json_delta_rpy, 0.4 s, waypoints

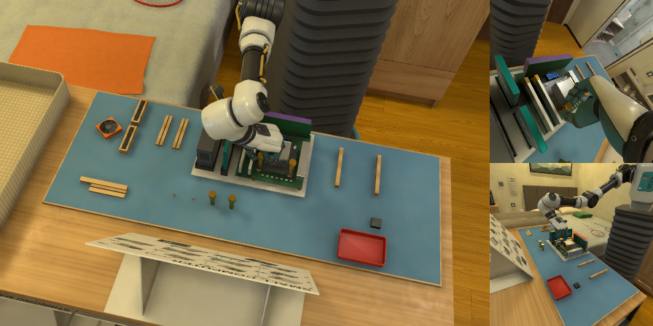R 529 -316 99, 0 0 -100, -20 98 0, 21, tips 15 29 124, 24 65 125, 6 65 125, -10 40 66, -21 39 59. Base. Camera 1211 -505 1113, -54 12 -83, 15 99 5

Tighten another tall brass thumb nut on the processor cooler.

{"arm": {"position": {"x": -1.6, "y": -0.9, "z": -0.1}, "rotation": {"roll": -0.1, "pitch": 0.2, "yaw": 1.7}, "grip": 0.21, "thumb": {"thumb_x": -0.4, "thumb_y": -0.8, "thumb_z": -0.1}, "middle": {"middle_x": 0.0, "middle_y": 0.1, "middle_z": 0.0}, "ring": {"ring_x": -0.1, "ring_y": 0.0, "ring_z": -0.2}, "little": {"little_x": 0.3, "little_y": -0.1, "little_z": 0.1}}}
